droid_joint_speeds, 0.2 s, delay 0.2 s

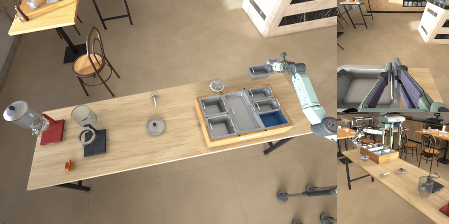R joints -60 100 81 63 89 48 -6, 984 298 231, 82 0 -57, 0 -100 0, 5. Torso joints 561. Base. Camera 206 1133 1194, 49 -3 -87, -19 -98 -7

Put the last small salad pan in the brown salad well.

[-0.63, 0.11, -0.21, 0.70, -0.11, 0.11, -0.17, 1.00, 0.000, 0.000, 0.000, 0.00]
